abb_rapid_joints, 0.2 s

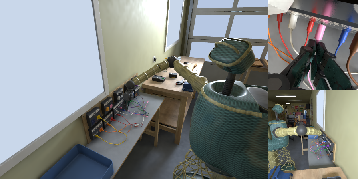R joints 111 53 56 105 -69 -49 52, 764 -228 111, 14 39 -91, -18 -89 -41, 4. Torso joints 623. Base. Camera 325 843 942, 27 -84 -48, -96 -29 -2
MoveAbsJ [110.8,53.4,56.5,104.5,-69.0,-49.3,51.9], vmax, fine, tool0;
g_MoveTo 4.3;
Set_torso [622.6];
Set_base [0.0,0.0,0.0];

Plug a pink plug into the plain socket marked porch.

MoveAbsJ [110.9,53.2,56.4,103.9,-69.8,-48.4,51.8], vmax, fine, tool0;
g_MoveTo 0.0;
Set_base [0.2,0.0,0.0];
